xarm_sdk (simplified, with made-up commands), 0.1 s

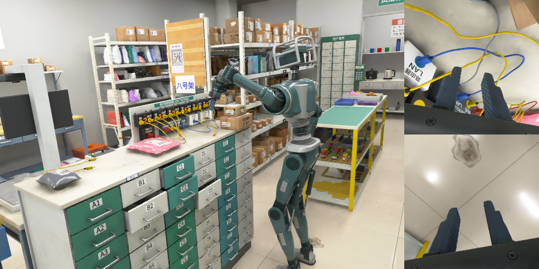R 93 -378 583, -1 -1 -100, 44 90 -1, 34. L 528 237 1190, 23 31 -92, -79 61 0, 29. Base. Camera -743 1847 1515, 63 -74 -24, -77 -63 -6
right.set_servo_cartesian([92.5, -378.5, 583.5, -179.4, -0.3, 153.7])
right.set_gripper_position(259)
left.set_servo_cartesian([528.4, 236.9, 1190.4, 179.9, 22.9, -127.4])
left.set_gripper_position(222)
base.move(0.0, 0.0, 0.0)

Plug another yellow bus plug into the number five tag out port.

right.set_servo_cartesian([92.6, -378.6, 583.6, -179.4, -0.3, 153.7])
left.set_servo_cartesian([497.9, 269.8, 1180.4, 179.1, 22.9, -110.7])
